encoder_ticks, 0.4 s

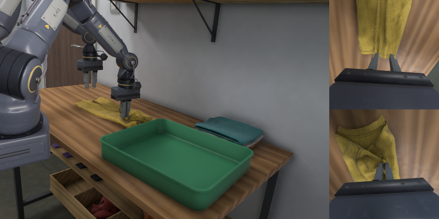R joints -48 64 -47 93 32 46 85, 489 -64 33, 0 0 -100, -100 1 0, 7. L joints 10 34 17 102 -37 53 -50, 470 205 102, 1 0 -100, -98 -19 0, 30. Torso joints 507. Base. Camera -84 -913 392, 65 70 -30, 75 -66 8
1504,2775,1509,3105,2413,2567,3014,7,2156,2434,2237,3203,1625,2654,1479,30,507,0,0,2048

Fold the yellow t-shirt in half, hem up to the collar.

1504,2777,1509,3104,2413,2568,3015,2,2156,2434,2237,3203,1625,2654,1479,30,507,0,0,2048
